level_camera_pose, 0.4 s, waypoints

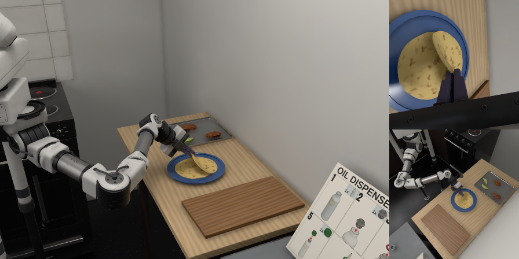R -27 778 1372, 64 71 30, 64 -71 30, 3. Base. Camera 863, -1 44 90, 100 2 0
R493694593564571530564429530003 B500500500

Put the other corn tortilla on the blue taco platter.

R486702590564571530564430530000
